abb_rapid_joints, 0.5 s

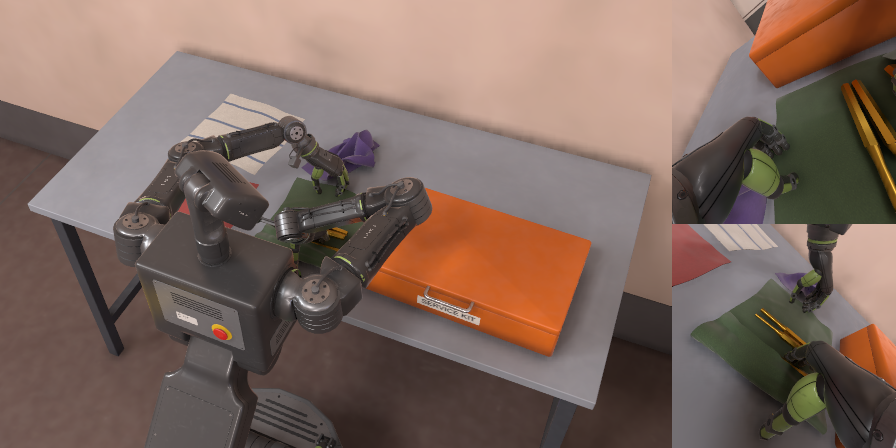R joints 98 17 -113 129 51 -83 119, 356 -17 23, -6 0 -100, 100 2 -6, 96, tips 15 -12 123, 21 103 125, 4 106 125, -12 107 121, -27 101 104. L joints 79 16 -84 56 102 -59 -36, 591 20 17, -7 3 -100, -34 94 5, 36, tips 15 -21 125, 21 -72 125, 4 -72 126, -12 -72 121, -28 -75 109. Torso joints 339. Base. Camera -780 -661 1562, 61 29 -74, 41 -91 -2
T_ROB_R: MoveAbsJ [98.2,17.2,-113.5,129.3,51.2,-82.8,118.5], vmax, fine, tool0;
T_ROB_R: g_MoveTo 96.0;
T_ROB_R: Set_thumb [14.7,-11.9,123.1];
T_ROB_R: Set_index [20.6,103.4,124.9];
T_ROB_R: Set_middle [4.0,106.0,125.3];
T_ROB_R: Set_ring [-12.2,107.3,121.5];
T_ROB_R: Set_little [-27.4,101.2,103.9];
T_ROB_L: MoveAbsJ [79.0,16.4,-84.4,56.2,102.1,-58.8,-36.4], vmax, fine, tool0;
T_ROB_L: g_MoveTo 35.7;
T_ROB_L: Set_thumb [15.2,-21.4,124.6];
T_ROB_L: Set_index [21.2,-72.1,125.3];
T_ROB_L: Set_middle [4.0,-72.1,125.6];
T_ROB_L: Set_ring [-12.2,-72.2,121.3];
T_ROB_L: Set_little [-28.1,-74.8,109.0];
Set_torso [339.3];
Set_base [0.0,0.0,0.0];

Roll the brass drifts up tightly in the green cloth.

T_ROB_R: MoveAbsJ [97.4,16.3,-113.3,131.9,50.9,-85.2,121.3], vmax, fine, tool0;
T_ROB_R: Set_thumb [14.8,-11.9,123.1];
T_ROB_R: Set_index [21.5,106.9,123.5];
T_ROB_R: Set_middle [4.0,105.5,125.4];
T_ROB_R: Set_ring [-12.2,107.2,121.5];
T_ROB_R: Set_little [-28.2,104.4,101.8];
T_ROB_L: MoveAbsJ [78.8,16.0,-84.6,55.6,102.0,-58.9,-36.5], vmax, fine, tool0;
T_ROB_L: g_MoveTo 38.3;
T_ROB_L: Set_thumb [15.1,-21.0,124.2];
T_ROB_L: Set_index [21.1,-71.4,125.4];
T_ROB_L: Set_middle [3.1,-78.1,127.8];
T_ROB_L: Set_ring [-12.2,-72.3,121.2];
T_ROB_L: Set_little [-28.0,-74.9,109.0];
